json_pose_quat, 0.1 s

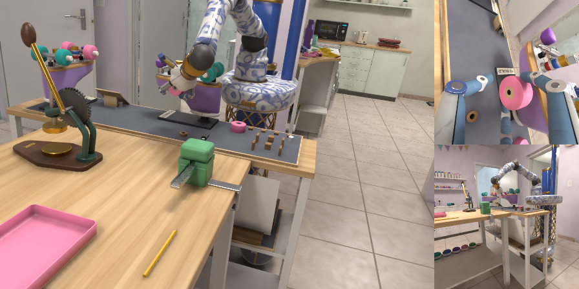R 470 -191 946, -60 -56 -57, -77 58 25, 58, tips 0 -35 147, 34 16 147, -34 17 147. Base. Camera 1567 248 1246, -90 -22 -39, -27 96 10
{"arm": {"position": [0.470, -0.191, 0.946], "rotation": [0.455, 0.446, -0.764, 0.102], "gripper": 0.058, "thumb": [0.000, -0.035, 0.147], "index": [0.034, 0.016, 0.147], "middle": [-0.034, 0.017, 0.147]}, "base": [0.000, 0.000, 0.000]}

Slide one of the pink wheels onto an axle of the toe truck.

{"arm": {"position": [0.467, -0.207, 0.959], "rotation": [0.467, 0.498, -0.728, 0.058], "gripper": 0.043, "thumb": [0.000, -0.036, 0.147], "index": [0.018, 0.015, 0.143], "middle": [-0.015, 0.014, 0.143]}}
